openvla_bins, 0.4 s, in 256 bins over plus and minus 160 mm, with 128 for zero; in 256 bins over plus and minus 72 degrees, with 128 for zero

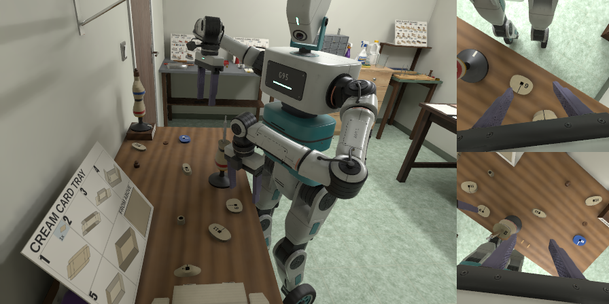R -87 -205 1082, -11 89 44, -57 -42 70, 76. L 53 134 946, 3 82 57, 71 38 -60, 93. Base. Camera 667, 7 -87 -48

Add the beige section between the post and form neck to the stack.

94 139 191 130 104 115 152 113 133 154 120 158 153 186 128 128 128
